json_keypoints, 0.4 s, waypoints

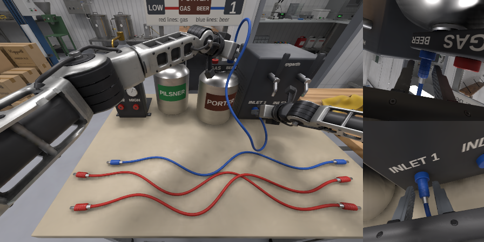R 599 -343 77, 79 6 -61, -2 -99 -12, 32. L 677 -187 302, 64 -69 -34, 73 68 0, 32. Base. Head 1 42. Camera 124 1 447, 75 1 -67, 1 -100 0
{"right": {"points": [504.1, -349.5, 150.8, 599.4, -316.8, 80.5, 598.2, -368.8, 74.2]}, "left": {"points": [600.3, -104.5, 342.5, 696.4, -169.4, 301.7, 657.9, -205.1, 301.9]}, "base": [0.0, 0.0, 0.000], "head": [0.011, 0.729]}

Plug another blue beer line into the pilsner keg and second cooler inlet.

{"right": {"points": [494.1, -350.4, 156.9, 589.3, -317.9, 86.4, 588.0, -369.9, 80.1]}, "left": {"points": [594.4, -97.6, 347.6, 690.4, -162.5, 306.7, 651.9, -198.2, 307.0]}, "head": [0.009, 0.728]}
